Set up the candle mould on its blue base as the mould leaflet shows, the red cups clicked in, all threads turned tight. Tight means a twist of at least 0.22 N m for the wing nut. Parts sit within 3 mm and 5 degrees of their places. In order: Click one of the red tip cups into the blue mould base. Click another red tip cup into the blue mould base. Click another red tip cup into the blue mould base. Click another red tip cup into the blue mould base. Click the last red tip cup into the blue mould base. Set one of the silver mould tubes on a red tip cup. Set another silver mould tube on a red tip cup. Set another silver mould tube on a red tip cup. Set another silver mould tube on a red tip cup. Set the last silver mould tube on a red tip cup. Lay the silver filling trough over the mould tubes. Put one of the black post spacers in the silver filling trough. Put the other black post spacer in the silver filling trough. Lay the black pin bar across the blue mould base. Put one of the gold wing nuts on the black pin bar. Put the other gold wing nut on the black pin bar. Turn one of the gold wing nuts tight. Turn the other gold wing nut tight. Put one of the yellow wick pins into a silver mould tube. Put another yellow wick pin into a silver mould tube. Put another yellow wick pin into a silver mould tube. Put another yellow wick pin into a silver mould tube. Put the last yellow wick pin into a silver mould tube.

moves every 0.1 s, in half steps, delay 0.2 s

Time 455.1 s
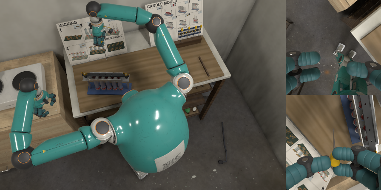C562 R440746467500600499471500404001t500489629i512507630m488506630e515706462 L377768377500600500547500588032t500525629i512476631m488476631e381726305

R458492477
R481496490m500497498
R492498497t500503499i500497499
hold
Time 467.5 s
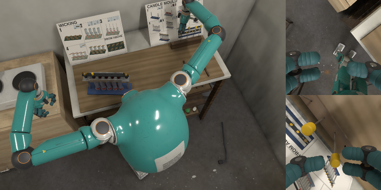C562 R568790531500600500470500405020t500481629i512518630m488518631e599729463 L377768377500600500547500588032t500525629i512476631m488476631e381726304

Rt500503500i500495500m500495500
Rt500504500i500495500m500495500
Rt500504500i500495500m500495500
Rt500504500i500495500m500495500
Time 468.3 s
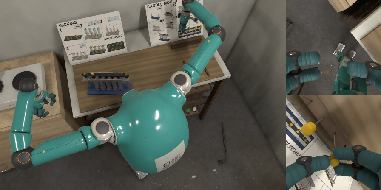C562 R568790531500600500469500405003t500487630i512507631m488508631e599729463 L377768377500600500547500588032t500525629i512476631m488476631e381726304

Rt500505496i500498497m500498497
Rt500505497
R500490500t500505498i500496498m500496498
R500474500
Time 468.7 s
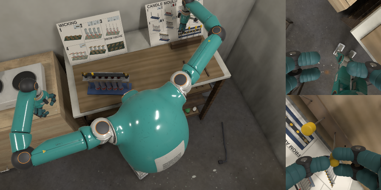C562 R568790531500600500470500405002t500488628i512507630m488507630e599729463 L377768377500600500547500588032t500525629i512476631m488476631e381726304

R500446500
R498414498
R483400491
R462406477
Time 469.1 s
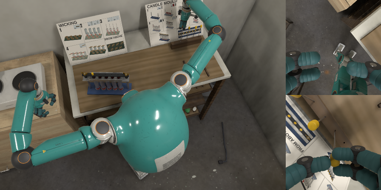C562 R568782531500600500469500405001t500488629i512506630m488506630e598728462 L377768377500600500547500588032t500525629i512476631m488476631e381726304

R433428463
R408454449e484480503
R392474441e479480506
R387482437e473482512
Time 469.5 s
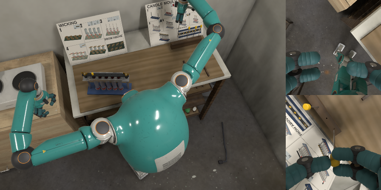C562 R557764525500600501469501405001t500488629i512506630m488506630e596724463 L377768377500600500547500588032t500525629i512476631m488476631e381726304

R387484437
R387484437
R387484437
R385482437498498502500
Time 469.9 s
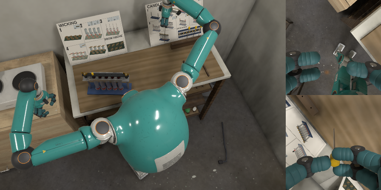C562 R530759510501600501469501405001t500488629i512506630m488506630e588719466 L377768377500600500547500588032t500525629i512476631m488476631e381726304

R386484439e432472521
R386484439e425468516
R387482437
R387486437
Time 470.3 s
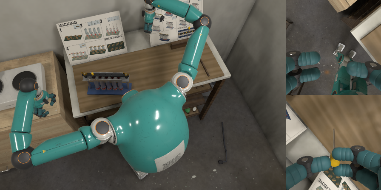C562 R508756498501600501470501405001t500488629i512506630m488506630e577716470 L377768377500600500547500588032t500525629i512476631m488476631e381726304

R387482437
R386484439
R387482437
R387484437e395476482
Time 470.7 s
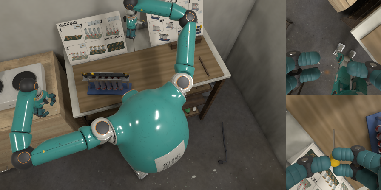C562 R483752484501600501470501405001t500488629i512506630m488506630e558710472 L377768377500600500547500588032t500525629i512476631m488476631e381726304

R389484437e394476472
R388484439
R390482439498500502500
R394486442
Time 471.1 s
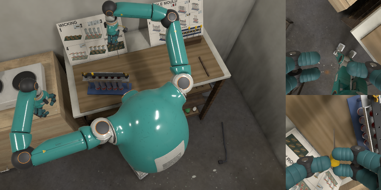C562 R459749471501600501470501405001t500488629i512506630m488506630e535705468 L377768377500600500547500588032t500525629i512476631m488476631e381726305

R412486451
R440492467
R469496484
R488498495
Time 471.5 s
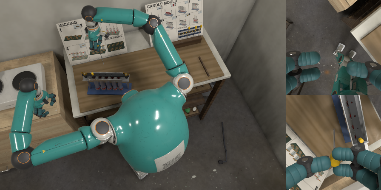C562 R438746459501600499470500405001t500488629i512506630m488506630e512704458 L377768377500600500547500588032t500525629i512476631m488476631e381726304

R496498500
R498500500
hold
hold
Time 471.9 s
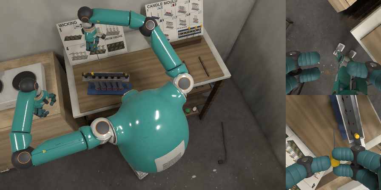C562 R435745458500600500470500405001t500488629i512506630m488506630e507705455 L377768377500600500547500588032t500525629i512476631m488476631e381726304

hold
R494500469
R489500439
R487498433
R488498449
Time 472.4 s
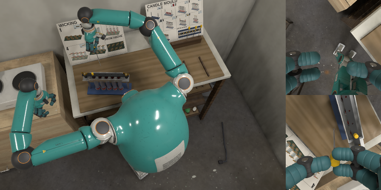C562 R434745456500600500470500405001t500488629i512506630m488506630e507704455 L377768377500600500547500588032t500525629i512476631m488476631e381726304

R493498467
R497500484
R499500492
hold
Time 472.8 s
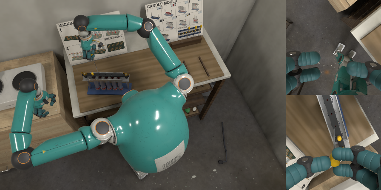C562 R432745444500600500470500405001t500488629i512506630m488506630e505702451 L377768377500600500547500588032t500525629i512476631m488476631e381726304

hold
hold
hold
hold
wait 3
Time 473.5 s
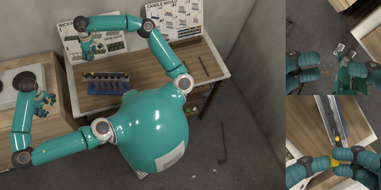C562 R432745443500600500470500405001t500488629i512506630m488506630e505702451 L377768377500600500547500588032t500525629i512476631m488476631e381726304

R504502500
R508504501
R508504501
R504504500
R500504498
R498506498
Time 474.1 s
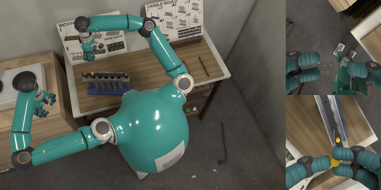C562 R433746443500600500470500405001t500488629i512506630m488506630e506702452 L377768377500600500547500588032t500525629i512476631m488476631e381726304

R500508500
R500508500
R500508500
R500508500
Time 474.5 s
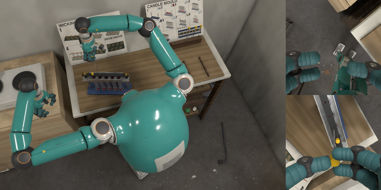C562 R433747443500600500470500405001t500488629i512506630m488506630e506703452 L377768377500600500547500588032t500525629i512476631m488476631e381726304

hold
hold
R500500500
hold
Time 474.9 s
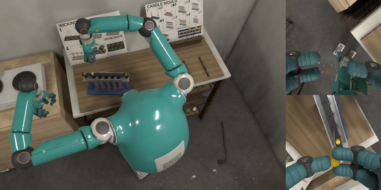C562 R433748443500600500470500405001t500488629i512506630m488506630e506703453 L377768377500600500547500588032t500525629i512476631m488476631e381726304

R500504500
R500520498
R500540498
R500562500502500502500
R502578500
R502580498
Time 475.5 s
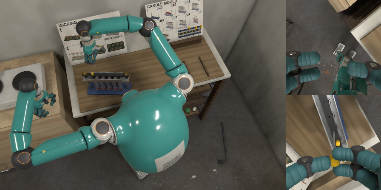C562 R433753443500600500470500405001t500488629i512506630m488506630e506704454 L377768377500600500547500588032t500525629i512476631m488476631e381726304

R500574498
R500558500
R500540500
R500520500
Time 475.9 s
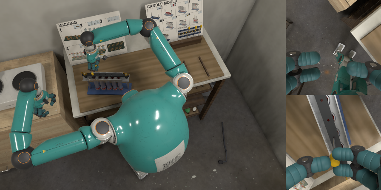C562 R433769443499600501470501405001t500489629i512506630m488506630e507710459 L377768377500600500547500588032t500525629i512476631m488476631e381726304

hold
hold
R500500500
hold
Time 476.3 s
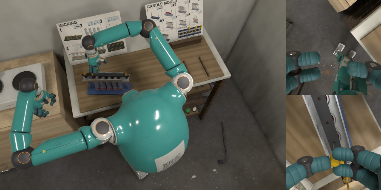C562 R433775442499600501470501405001t500489629i512506630m488506630e506712460 L377768377500600500547500588032t500525629i512476631m488476631e381726304

hold
hold
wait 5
R500508500
R502516500
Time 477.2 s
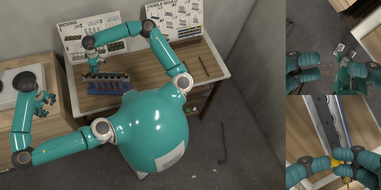C562 R433775442499600501470500405001t500489629i512506630m488506630e507712460 L377768377500600500547500588032t500525629i512476631m488476631e381726304

R502522500
R500522500
R500526500
R500528500
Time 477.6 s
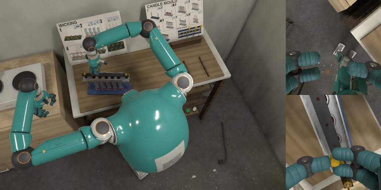C562 R434778442499600501470500405001t500489629i512506630m488506630e507714461 L377768377500600500547500588032t500525629i512476631m488476631e381726304

R500528500
R500526500
R500520500
R500512500
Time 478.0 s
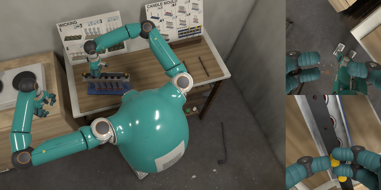C562 R434784442499600501470500405001t500489629i512506630m488506630e506716462 L377768377500600500547500588032t500525629i512476631m488476631e381726304

R500506500
hold
hold
Rt500503498i500498499m500499499
Rt500497500i500506500m500506500
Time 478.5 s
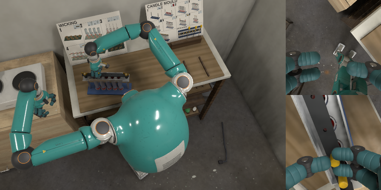C562 R434786442499600501470500405001t500489628i512506629m488506630e506717463 L377768377500600500547500588032t500525629i512476631m488476631e381726304

Rt500490502i500514501m500514501
Rt500488501i500515501m500515501
Rt500490501i500514501m500513501
Ri500507500
Ri500503500m500503500
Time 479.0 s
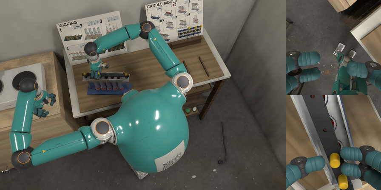C562 R434787442499600501470500405022t500479630i512518630m488518630e505718463 L377768377500600500547500588032t500525629i512476631m488476631e381726304

hold
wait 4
R500490500
R500472500
R511456507
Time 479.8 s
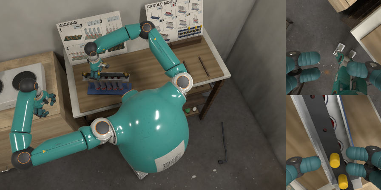C562 R434787442499600501470500405030t500476630i512523630m488523631e505717463 L377768377500600500547500588032t500525629i512476631m488476631e381726304

R533450521
R561460537
R588480555e592480535
R605494566
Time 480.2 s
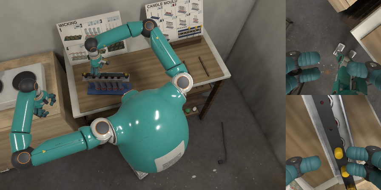C562 R437779444499600501470501405030t500476630i512523630m488523631e510714463 L377768377500600500547500588032t500525629i512476631m488476631e381726304

R611498569
R611502571
R611502571
R611500571
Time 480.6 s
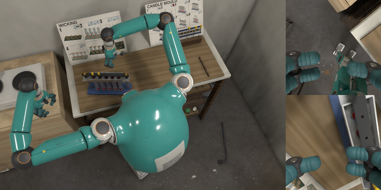C562 R458776458498600501470500405030t500476630i512523630m488523631e532711471 L377768377500600500547500588032t500525629i512476631m488476631e381726304

R611500571
R611500569e609512490
R613500569
R611500569
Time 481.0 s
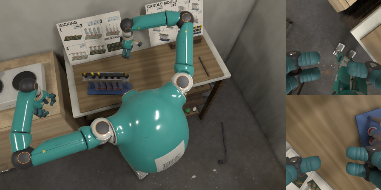C562 R482776473498600500470500405030t500476630i512523630m488523631e558715475 L377768377500600500547500588032t500525629i512476631m488476631e381726304

R611500571
R611500571
R613500571
R611500571502500498500
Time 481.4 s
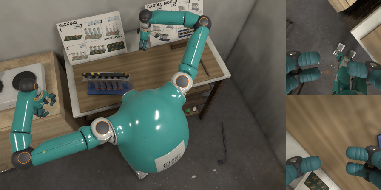C562 R507776488498600500470499405030t500476630i512523630m488523631e580719470 L377768377500600500547500588032t500525629i512476631m488476631e381726304

R611498571
R611500569e542510471
R613500571e532506476
R613500571
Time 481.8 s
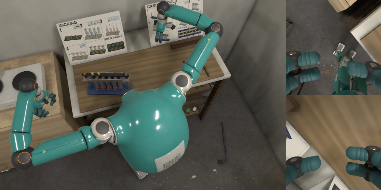C562 R531776503499600500470500405030t500476630i512523630m488523631e595724463 L377768377500600500547500588032t500525629i512476631m488476631e381726304

R611500569500500496500
R611500569
R611500571
R601506564
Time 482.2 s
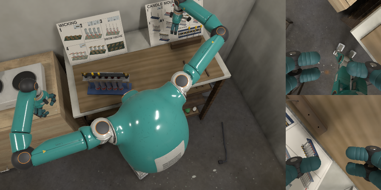C562 R556776519499600499470499405030t500476630i512523630m488523631e601726459 L377768377500600500547500588032t500525629i512476631m488476631e381726304

R582516553
R553524536
R525530518
R508524507
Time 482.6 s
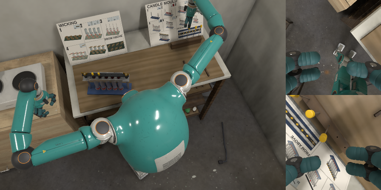C562 R579778533499600499470499405030t500476630i512523630m488523631e599728462 L377768377500600500547500588032t500525629i512476631m488476631e381726304

R500512502
hold
hold
hold
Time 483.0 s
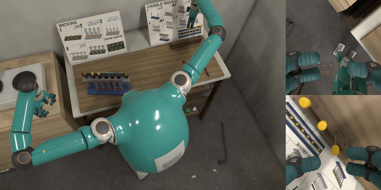C562 R581782534500600500470500405030t500476630i512523630m488523631e599729462 L377768377500600500547500588032t500525629i512476631m488476631e381726304

R498510500
R496522502
R496530502
R498532502
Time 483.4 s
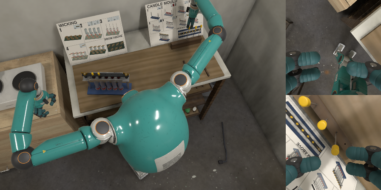C562 R581783535500600500470500405030t500476630i512523630m488523631e599729462 L377768377500600500547500588032t500525629i512476631m488476631e381726304

R500528500
R500522500
R500512500
R500504500
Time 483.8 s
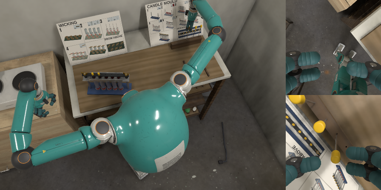C562 R580789535500600500470500405030t500476630i512523630m488523631e599730462 L377768377500600500547500588032t500525629i512476631m488476631e381726304

hold
R500500500
Rt500506500i500496500m500496500
Rt500507500i500495500m500495500
Rm500495500
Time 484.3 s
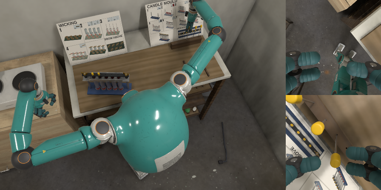C562 R580791535500600500470500405030t500476630i512523630m488523631e599731462 L377768377500600500547500588032t500525629i512476631m488476631e381726304

Ri500495500m500495500
Rt500502500i500495500m500495500
Ri500495500m500495500
Rt500503500i500495500m500495500
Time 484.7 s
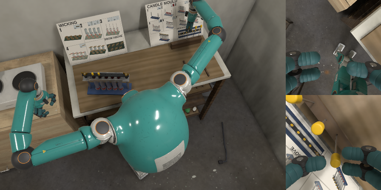C562 R580791535500600500470500405018t500482630i512517630m488517631e599731462 L377768377500600500547500588032t500525629i512476631m488476631e381726304

Rt500503500i500495500m500495500
Rt500504500i500495500m500495500
Rt500504500i500495500m500495500
Rt500504500i500495500m500495500
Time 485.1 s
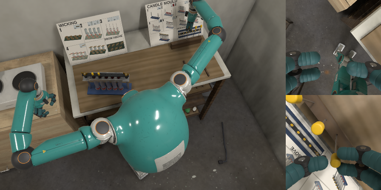C562 R580791535500600500470500405009t500485630i512512630m488512631e599731462 L377768377500600500547500588032t500525629i512476631m488476631e381726304

Rt500504500i500500501m500495500
Rt500500498i500499499m500499499
Rt500502497i500498498m500499498
Rt500503497i500496498m500498498
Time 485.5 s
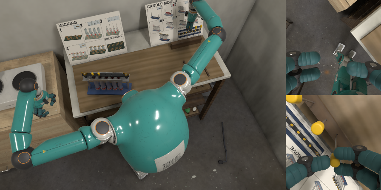C562 R580791535500600500470500405003t500488630i512509631m488507631e599731462 L377768377500600500547500588032t500525629i512476631m488476631e381726304

Rt500503498i500498498
R500496500t500503499i500497499
R500482500m500497499
R500460500t500503498
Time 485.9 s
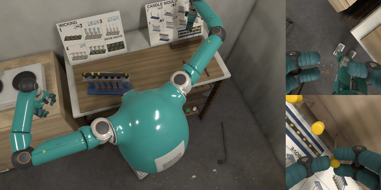C562 R580791535500600500470500405002t500488629i512508630m488507630e599731462 L377768377500600500547500588032t500525629i512476631m488476631e381726304

R498428498t500504498i500497499e490478497
R492402495
R469400484
R444418468i500496498m500497498
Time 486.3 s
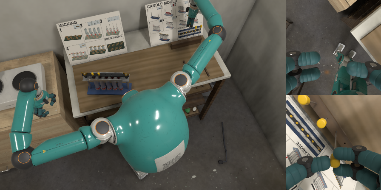C562 R580779535500600500470500405002t500489629i512508630m488507630e598728462 L377768377500600500547500588032t500525629i512476631m488476631e381726304

R416444451t500504498
R394466440m500496498
R387480435t500505498
R385482435i500496498
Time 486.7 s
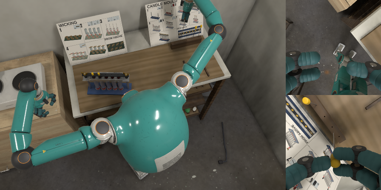C562 R566763527500600500470500405001t500489629i512508630m488507630e597724461 L377768377500600500547500588032t500525629i512476631m488476631e381726304

R383484435
R383484435e467478513
R383484435498500502500e457472517
R385482435
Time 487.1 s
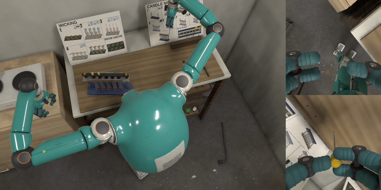C562 R541760512501600501470501405000t500489629i512508630m488506630e594722463 L377768377500600500547500588032t500525629i512476631m488476631e381726304

R385484435
R385484435
R385484435
R385482437e417468516
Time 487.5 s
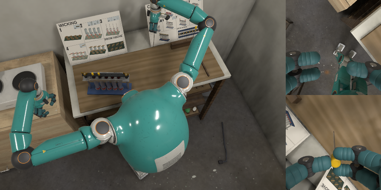C562 R516756498501600500470501405000t500490629i512508630m488506630e583716467 L377768377500600500547500588032t500525629i512476631m488476631e381726304

R385482435e411466509
R385482435e406468503
R385486437
R387482435
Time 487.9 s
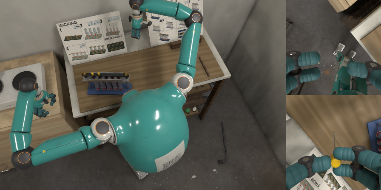C562 R491752484501600501470501405000t500490629i512508630m488506630e565709470 L377768377500600500547500588032t500525629i512476631m488476631e381726304

R387484435
R387482435
R389484437
R398486442
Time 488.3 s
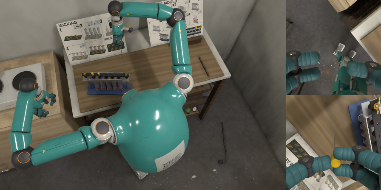C562 R462748468501600500470501405000t500490629i512508630m488506630e535703467 L377768377500600500547500588032t500525629i512476631m488476631e381726304

R425488456498500502500
R454492474
R479496490
R492500497
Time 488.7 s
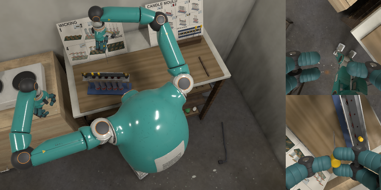C562 R445745458501600500470500405000t500490629i512508630m488506630e518702460 L377768377500600500547500588032t500525629i512476631m488476631e381726304

hold
R500500500
hold
hold
R499500464e501484488
